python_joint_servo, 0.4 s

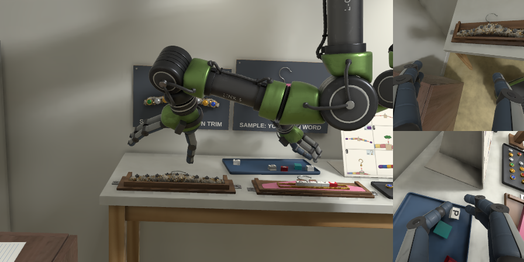R joints -12 2 78 133 74 18, 431 -301 53, -39 -62 -68, -92 29 26, 22, tips 0 -20 145, 12 19 146, -12 19 147. L joints 39 -14 118 36 -112 14, 415 339 169, 65 -2 -76, -45 -82 -36, 126, tips 0 75 145, 12 -74 147, -12 -74 147. Torso joints 773. Base. Camera -402 922 422, 75 -63 -20, -64 -77 4
right.servo_j([-0.210, 0.032, 1.362, 2.313, 1.299, 0.320])
right.gripper.move(0.022)
right.move_thumb(0.000, -0.020, 0.145)
right.move_index(0.012, 0.019, 0.146)
right.move_middle(-0.012, 0.019, 0.147)
left.servo_j([0.685, -0.250, 2.055, 0.634, -1.948, 0.253])
left.gripper.move(0.126)
left.move_thumb(0.000, 0.075, 0.145)
left.move_index(0.012, -0.074, 0.147)
left.move_middle(-0.012, -0.074, 0.147)
torso.move(0.773)
base.move(0.000, 0.000, 0.000)

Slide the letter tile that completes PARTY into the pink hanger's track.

right.servo_j([-0.212, 0.054, 1.269, 2.298, 1.252, 0.376])
right.move_index(0.012, 0.018, 0.146)
right.move_middle(-0.012, 0.020, 0.147)
